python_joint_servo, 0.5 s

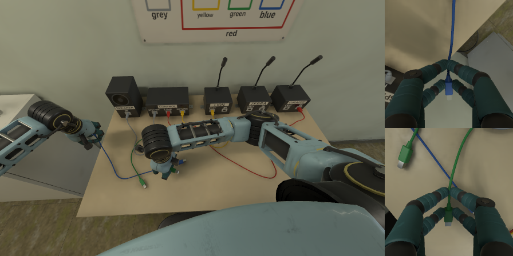R joints 55 17 -80 115 54 -100 127, 328 21 56, 8 4 -100, 81 -58 4, 0, tips 19 -7 132, 19 9 132, -19 12 130, -19 -12 131. L joints 59 57 -69 101 -120 76 155, 537 280 72, 30 3 -95, -36 93 -8, 0, tips 18 2 130, 19 -7 131, -19 -11 130, -19 11 131. Torso joints 651. Base. Head -17 55. Camera 122 -20 580, 55 -17 -82, -29 -96 0
right.servo_j([0.960, 0.296, -1.405, 2.010, 0.940, -1.744, 2.212])
right.gripper.move(0.000)
right.move_thumb(0.019, -0.007, 0.132)
right.move_index(0.019, 0.009, 0.132)
right.move_middle(-0.019, 0.012, 0.130)
right.move_ring(-0.019, -0.012, 0.131)
left.servo_j([1.035, 0.999, -1.197, 1.766, -2.095, 1.330, 2.701])
left.gripper.move(0.000)
left.move_thumb(0.018, 0.002, 0.130)
left.move_index(0.019, -0.007, 0.131)
left.move_middle(-0.019, -0.011, 0.130)
left.move_ring(-0.019, 0.011, 0.131)
torso.move(0.651)
base.move(0.000, 0.000, 0.000)
head.move(-0.298, 0.961)

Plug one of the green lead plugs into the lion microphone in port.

right.servo_j([1.045, 0.537, -1.423, 2.131, 0.924, -1.617, 1.752])
right.move_thumb(0.019, 0.026, 0.109)
right.move_index(0.019, -0.035, 0.095)
right.move_middle(-0.019, -0.028, 0.099)
right.move_ring(-0.019, 0.029, 0.100)
left.move_thumb(0.018, -0.026, 0.110)
left.move_index(0.019, 0.035, 0.095)
left.move_middle(-0.019, 0.029, 0.099)
left.move_ring(-0.019, -0.030, 0.099)
